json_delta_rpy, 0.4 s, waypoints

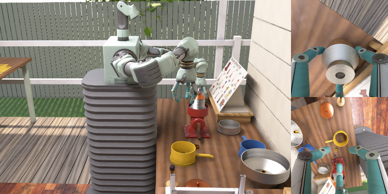R 341 -332 350, 0 0 -100, -70 72 0, 56, tips 0 -36 147, 31 18 147, -31 18 147. L 519 462 58, 0 0 -100, 51 86 0, 85, tips 0 52 147, 43 -25 146, -42 -25 146. Base. Camera 211 -1627 861, -4 93 -36, 100 4 -1

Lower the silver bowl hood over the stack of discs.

{"right": {"position": {"x": 0.0, "y": 0.4, "z": 0.1}, "thumb": {"thumb_x": 0.0, "thumb_y": -0.1, "thumb_z": 0.0}, "index": {"index_x": -0.5, "index_y": -0.6, "index_z": -0.1}, "middle": {"middle_x": 0.0, "middle_y": 0.1, "middle_z": -0.1}}, "left": {"position": {"x": -0.5, "y": -1.1, "z": 39.5}, "grip": 0.47, "thumb": {"thumb_x": 0.0, "thumb_y": -25.6, "thumb_z": -4.9}, "index": {"index_x": -32.9, "index_y": 19.0, "index_z": -10.4}, "middle": {"middle_x": 32.6, "middle_y": 18.8, "middle_z": -10.8}}, "base": {"forward": 0.3, "left": 0.0, "turn_left": 0.0}}
